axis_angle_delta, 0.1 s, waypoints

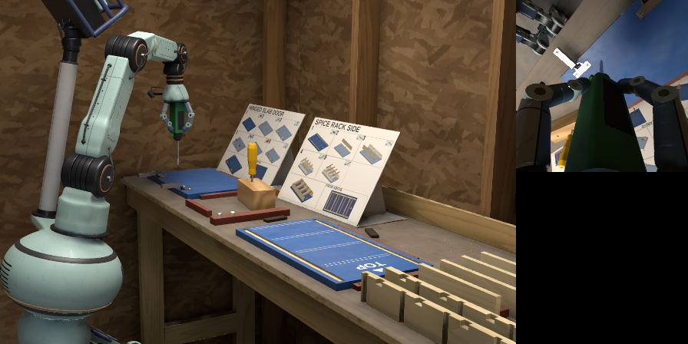R 358 323 221, 1 -3 -100, 96 29 0, 39, tips 0 -24 145, 21 17 144, -29 12 146. Base. Camera -548 -1992 548, 46 87 -19, 88 -47 0

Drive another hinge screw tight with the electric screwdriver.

position: 0.0 5.1 0.9; rotation: 0.03 0.05 -1.00 9.0; gripper: 2.5; thumb: 0.1 1.7 -0.8; index: -3.7 -1.6 -2.5; middle: 4.3 -1.4 -2.5
base: 0.0 0.0 0.0
